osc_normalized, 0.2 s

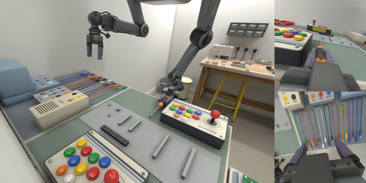R 275 -290 210, 17 0 -99, 0 -100 0, 94. L 188 175 23, 100 1 -6, 1 -100 0, 32. Base. Camera 753 401 400, -71 -52 -48, -60 80 4

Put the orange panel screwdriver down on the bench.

[0.001, 0.000, -0.023, 0.000, 0.000, 0.000, -1.00, 0.001, -0.003, -0.025, 0.000, 0.000, 0.000, 0.50, 0.000, 0.000, 0.000]
